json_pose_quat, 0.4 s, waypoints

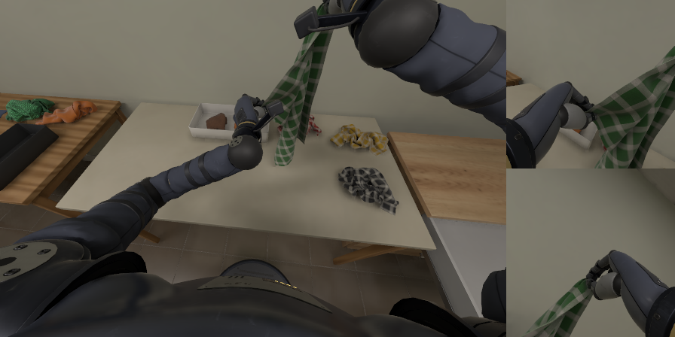R 611 -75 1375, 83 13 -54, 54 9 84, 0, tips 12 48 120, 17 61 125, 4 59 125, -13 53 121, -27 55 109. L 566 39 1157, 78 -45 -44, -60 -72 -34, 0, tips 14 -42 124, 21 -50 126, 4 -48 126, -13 -47 122, -28 -49 110. Base. Head 8 55. Camera 122 10 1466, 57 8 -82, 14 -99 0
{"right": {"position": [0.611, -0.075, 1.375], "rotation": [0.312, 0.571, 0.667, 0.363], "gripper": 0.000, "thumb": [0.012, 0.048, 0.120], "index": [0.017, 0.061, 0.125], "middle": [0.004, 0.059, 0.125], "ring": [-0.013, 0.053, 0.121], "little": [-0.027, 0.055, 0.109]}, "left": {"position": [0.566, 0.039, 1.157], "rotation": [0.035, 0.762, -0.370, 0.530], "gripper": 0.000, "thumb": [0.014, -0.042, 0.124], "index": [0.021, -0.050, 0.126], "middle": [0.004, -0.048, 0.126], "ring": [-0.013, -0.047, 0.122], "little": [-0.028, -0.049, 0.110]}, "base": [0.000, 0.000, 0.000], "head": [0.139, 0.960]}

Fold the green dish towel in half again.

{"right": {"position": [0.618, -0.093, 1.373], "rotation": [0.308, 0.586, 0.664, 0.348], "thumb": [0.020, 0.073, 0.105], "index": [0.020, 0.038, 0.116], "middle": [0.005, 0.048, 0.120], "ring": [-0.013, 0.054, 0.121], "little": [-0.027, 0.056, 0.109]}, "left": {"position": [0.580, 0.081, 1.187], "rotation": [-0.050, 0.752, -0.444, 0.484], "thumb": [0.021, -0.081, 0.102], "index": [0.019, -0.027, 0.113], "middle": [0.005, -0.035, 0.118]}, "base": [0.000, 0.000, 0.001]}
